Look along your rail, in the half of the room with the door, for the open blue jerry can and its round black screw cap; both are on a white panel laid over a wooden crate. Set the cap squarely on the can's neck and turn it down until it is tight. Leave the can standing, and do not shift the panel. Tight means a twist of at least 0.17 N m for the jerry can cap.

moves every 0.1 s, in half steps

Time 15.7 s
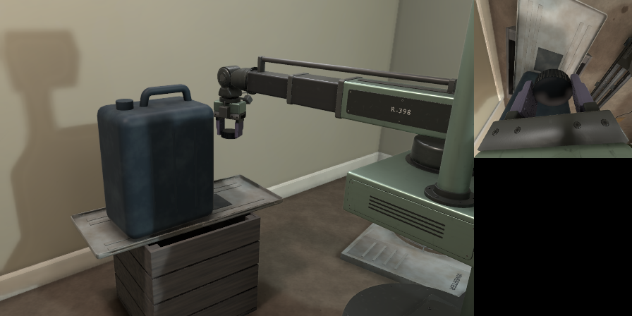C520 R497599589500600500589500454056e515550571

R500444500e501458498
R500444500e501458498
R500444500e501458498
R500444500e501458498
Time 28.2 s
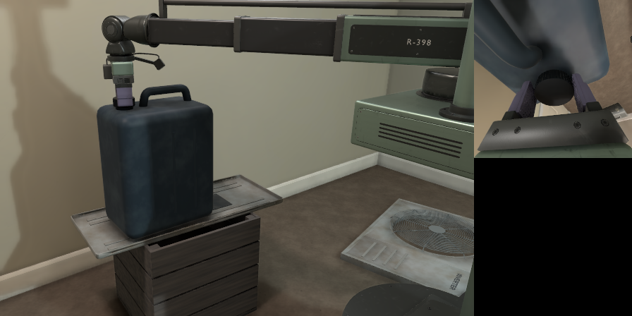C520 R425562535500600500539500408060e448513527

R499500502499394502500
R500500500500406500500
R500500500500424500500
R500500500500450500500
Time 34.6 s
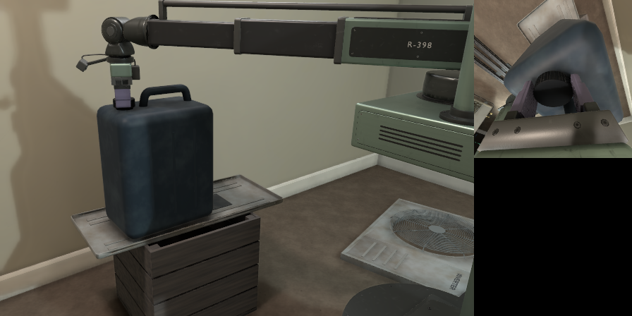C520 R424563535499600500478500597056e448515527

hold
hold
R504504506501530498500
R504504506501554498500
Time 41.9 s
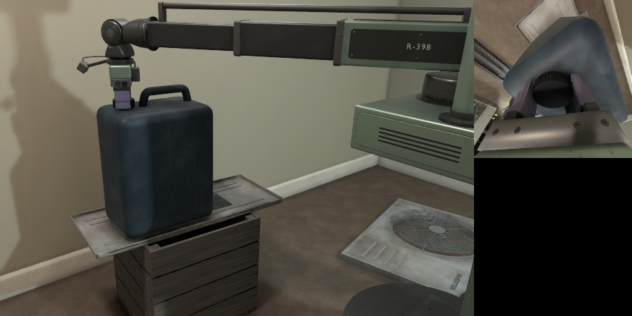C520 R424564535500600500482500598056e447516527

hold
R499502502500510500538
hold
hold
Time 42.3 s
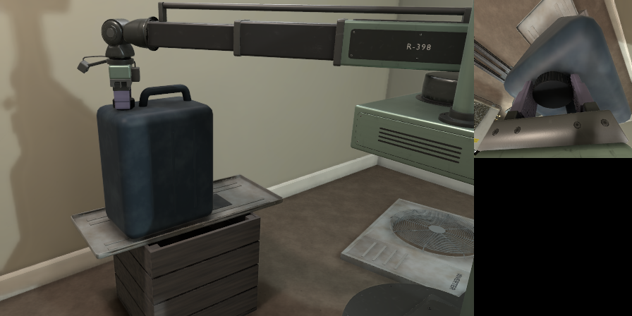C520 R424564535500600500484500599056e448516527

hold
hold
hold
hold
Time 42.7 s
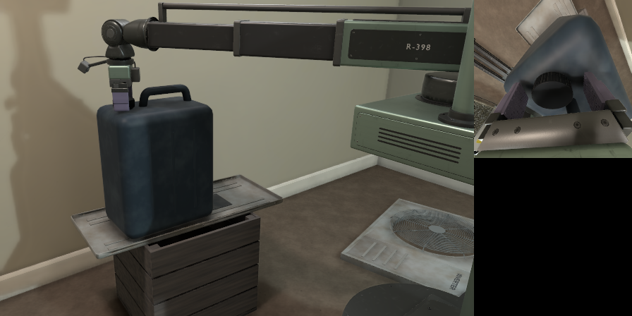C520 R424564535500600500487500599094e448516527

hold
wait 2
R500496500
R500484500e500484500
R500466500e500468500
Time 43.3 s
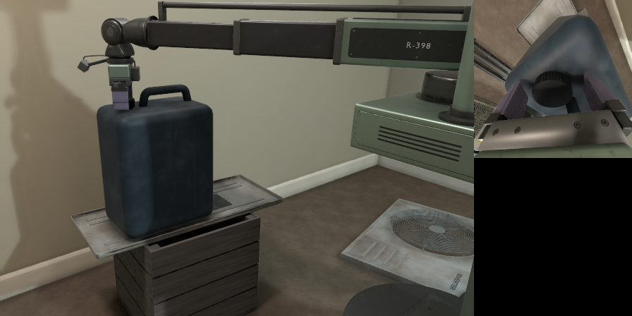C520 R424563535500600500488500599094e448514527

R500452500e500458500
R500446500e500456500
R500444500e500456500
R500444500e502458501
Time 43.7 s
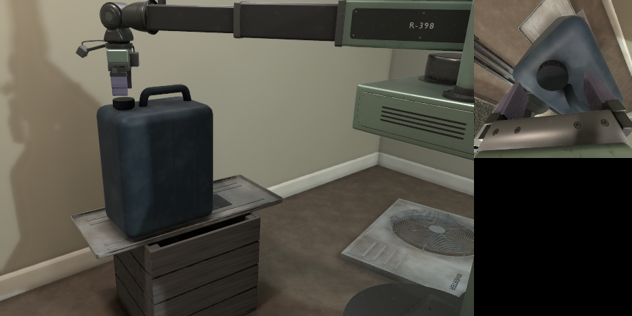C520 R424553535500600500488500599094e448504527

R500446500e502458501
R500454500e500458500
R500470500e500470500
hold
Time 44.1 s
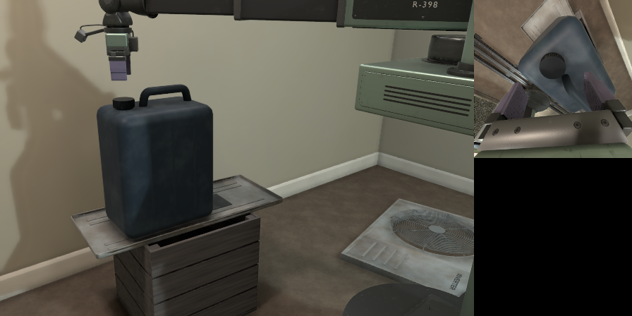C520 R424544535500600500488500599094e448495527

hold
hold
hold
hold
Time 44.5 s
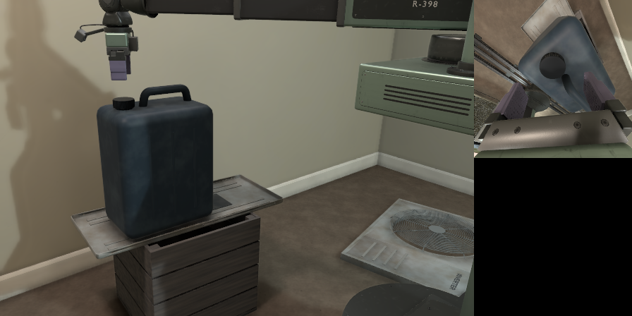C520 R424544535500600500488500599094e448495527

hold
hold
hold
hold
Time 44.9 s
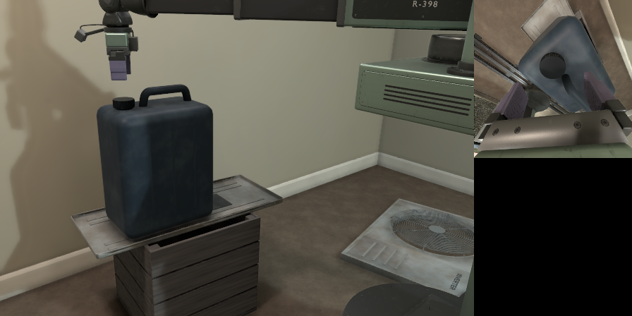C520 R424544535500600500488500599094e448495527

hold
hold
hold
hold
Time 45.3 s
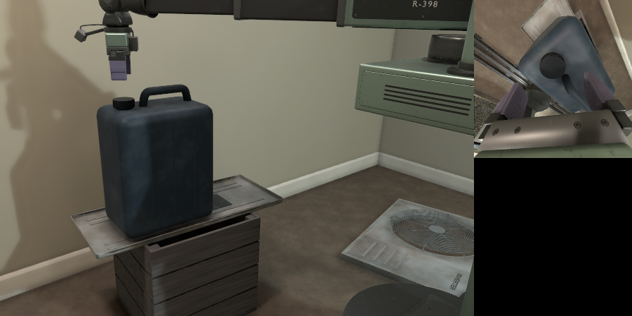C520 R424544535500600500488500599094e448495527

done
